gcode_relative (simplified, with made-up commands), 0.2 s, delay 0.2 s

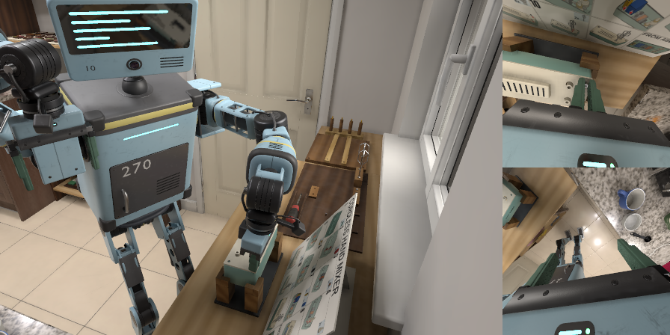R 328 -281 417, 0 0 -100, 0 -100 0, 110. L 561 20 151, -8 -4 -100, 47 -88 0, 7. Base. Camera 990 -383 760, -64 58 -50, 66 75 2

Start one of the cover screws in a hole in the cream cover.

T2 G91 G1 X0.0 Y-1.6 Z-1.4 A0.0 B0.0 C-24.7 S0.0
